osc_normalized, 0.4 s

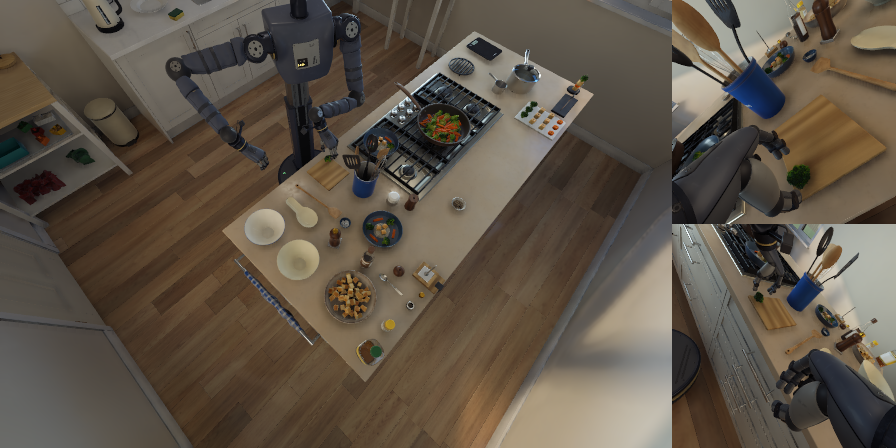R 369 -366 1029, 0 0 -100, 57 82 0, 16, tips 15 31 124, 21 62 125, 4 63 125, -13 63 122, -27 65 109. L 404 -8 981, 0 0 -100, -92 -39 0, 52, tips 15 -13 125, 24 -80 126, 7 -81 126, -10 -40 66, -22 -39 60. Base. Camera 1322 -398 2210, -38 19 -91, 39 92 3

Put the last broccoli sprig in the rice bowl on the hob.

[0.000, 0.000, 0.000, 0.000, 0.000, 0.000, 0.66, 0.000, 0.000, 0.000, 0.000, 0.000, 0.000, 0.000, 0.000, 0.000, 0.000, 0.000, 0.000, 0.000, 0.000, 0.000, -0.009, 0.005, -0.099, 0.000, 0.000, 0.000, 0.19, -0.002, -0.047, 0.001, 0.000, 0.051, 0.000, 0.000, 0.055, 0.000, 0.000, 0.000, 0.000, 0.000, 0.000, 0.000, 0.000, 0.000, 0.000]
